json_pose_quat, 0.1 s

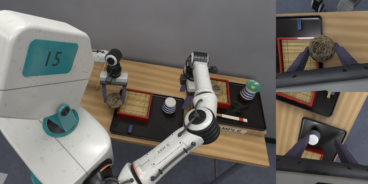R 582 -145 1020, 0 0 -100, -73 -68 0, 86. L 382 130 924, -19 -15 -97, -64 77 1, 83. Base. Camera -6 -346 1866, 44 37 -82, 68 -73 4
{"right": {"position": [0.582, -0.145, 1.020], "rotation": [0.001, 0.916, -0.400, -0.001], "gripper": 0.086}, "left": {"position": [0.382, 0.130, 0.924], "rotation": [0.118, 0.339, -0.932, 0.038], "gripper": 0.083}, "base": [0.000, 0.000, 0.000]}

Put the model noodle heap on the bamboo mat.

{"right": {"rotation": [-0.001, 0.917, -0.400, -0.001]}, "left": {"position": [0.429, 0.096, 0.928], "rotation": [0.113, 0.435, -0.892, 0.055], "gripper": 0.073}}
